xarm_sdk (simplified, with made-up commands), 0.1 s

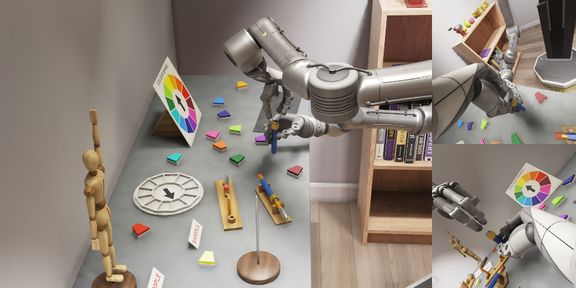R 639 18 103, 31 95 7, 94 -32 9, 8, tips 16 37 134, 25 61 136, 7 61 136, -11 60 131. L 636 21 177, 3 2 -100, 63 78 4, 28, tips 15 -29 134, 25 -73 135, 7 -72 135, -11 -44 71. Base. Camera 400 1544 1025, 22 -82 -52, -97 -23 -5
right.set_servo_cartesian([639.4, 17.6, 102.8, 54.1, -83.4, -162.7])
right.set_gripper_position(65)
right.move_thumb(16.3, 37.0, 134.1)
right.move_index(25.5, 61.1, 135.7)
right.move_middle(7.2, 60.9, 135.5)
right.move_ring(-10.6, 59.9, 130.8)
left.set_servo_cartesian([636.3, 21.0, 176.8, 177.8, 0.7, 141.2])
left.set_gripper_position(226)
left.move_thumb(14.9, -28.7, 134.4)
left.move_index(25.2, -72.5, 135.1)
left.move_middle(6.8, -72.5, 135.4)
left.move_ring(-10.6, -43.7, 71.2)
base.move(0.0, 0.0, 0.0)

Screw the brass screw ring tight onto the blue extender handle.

right.set_servo_cartesian([639.1, 17.8, 103.1, 54.1, -83.4, -162.7])
right.set_gripper_position(0)
right.move_thumb(11.3, 62.4, 124.1)
right.move_index(22.2, 47.5, 130.7)
right.move_middle(6.8, 55.7, 133.3)
right.move_ring(-10.6, 56.9, 129.8)
left.set_servo_cartesian([636.1, 21.1, 176.8, 177.8, 0.7, 141.2])
left.set_gripper_position(342)
left.move_thumb(11.9, -10.6, 135.9)
left.move_index(22.7, -93.8, 137.7)
left.move_middle(5.8, -55.3, 116.3)
left.move_ring(-10.6, -43.7, 71.4)
